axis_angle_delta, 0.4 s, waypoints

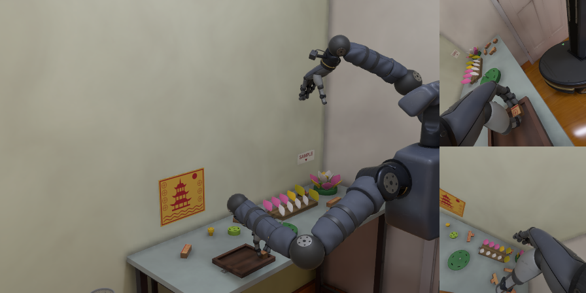R 451 141 1220, 0 0 -100, 100 0 0, 96, tips 15 -12 123, 21 106 124, 4 106 125, -13 107 122, -28 104 102. L 357 438 736, 0 0 -100, -20 98 0, 24, tips 15 -28 124, 24 -66 125, 7 -67 125, -10 -43 56, -22 -42 51. Base. Camera -834 1361 1509, 82 -52 -26, -54 -84 -2

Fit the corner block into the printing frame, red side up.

right position: 0.0 0.0 0.0; rotation: 0.82 -0.52 -0.23 0.1
left position: 0.0 0.0 3.8; rotation: 0.42 -0.89 -0.17 0.1; gripper: 4.3; thumb: 0.0 1.0 0.0; index: 0.0 -0.9 0.0; middle: 0.0 -0.9 0.0; ring: 0.0 0.2 0.6; little: 0.1 0.2 0.4
